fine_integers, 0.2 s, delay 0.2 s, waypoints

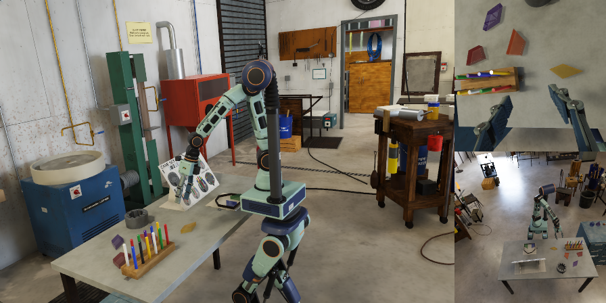R 313 326 219, 21 24 -95, 22 -96 -20, 69. Base. Camera -749 1388 850, 57 -77 -28, -82 -57 -8
31267,32571,21946,-28817,-2862,-3445,6950,0,0,0

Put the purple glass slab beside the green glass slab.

31245,32628,21928,-28815,-2861,-3448,6950,165,3365,122
